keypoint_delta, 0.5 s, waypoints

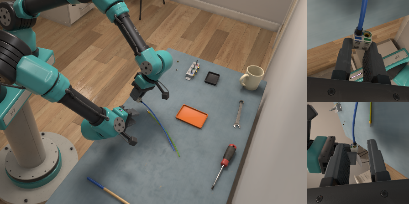R -19 891 762, 62 42 66, -28 91 -31, 29. L -9 903 891, -45 88 -12, -60 -40 -69, 19. Camera 983, 5 72 69, 100 -7 0

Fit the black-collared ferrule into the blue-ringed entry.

R493488477498512497495510494 L500500500511507513489492487
